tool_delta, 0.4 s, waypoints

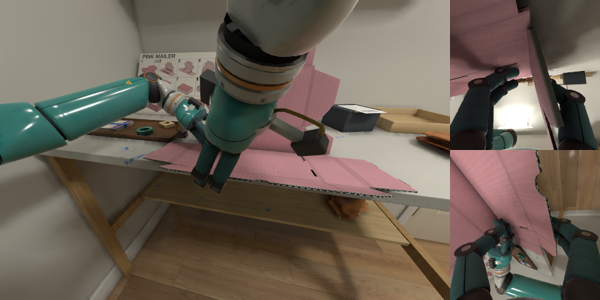R 4 126 215, -12 82 56, -49 44 -75, 70, tips 0 -42 146, 12 41 146, -12 48 146. L 8 159 359, 83 51 -21, 32 -13 94, 27, tips 0 26 146, 12 -17 145, -12 -19 146. Base. Head 12 28. Camera 989, 0 47 88, 100 0 0

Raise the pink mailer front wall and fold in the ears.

R500461515489498536485t500501500i500500500m500487500 L512499506499502500499t500498499i500499502m500500500 B500500500 E504498
